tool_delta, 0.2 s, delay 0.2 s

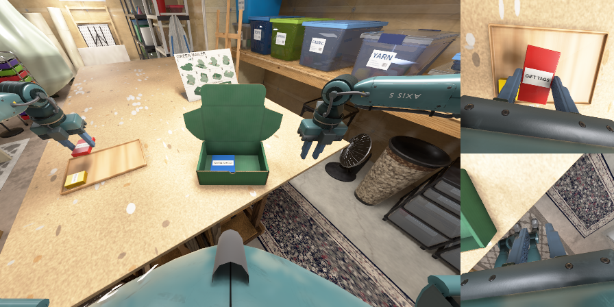R 260 346 366, 1 100 -1, 100 -1 -1, 28. L -543 361 432, -8 98 20, 93 0 36, 49. Base. Head 0 43. Camera 471, 0 68 73, 100 0 0

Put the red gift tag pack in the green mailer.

R500500500 L449602479497499511495 B500500500
